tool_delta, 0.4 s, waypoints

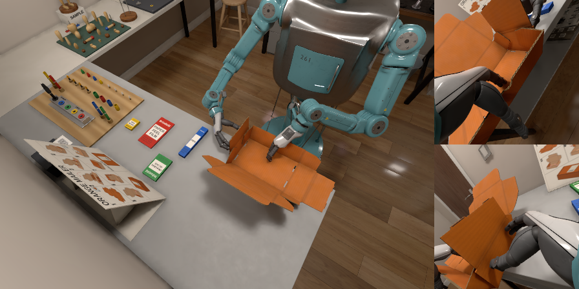R 44 794 552, 82 30 -49, -52 4 -85, 74, tips 15 2 125, 21 92 126, 4 92 125. L 223 834 513, 2 100 2, 82 -3 58, 96, tips 15 17 120, 21 -103 125, 4 -106 125. Base. Camera 853, -4 83 55, 100 5 0

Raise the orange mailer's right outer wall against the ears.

R503565500497503510499t500500500i500501500m500500500 L499501510496501500500t499499500i500499499m502500501
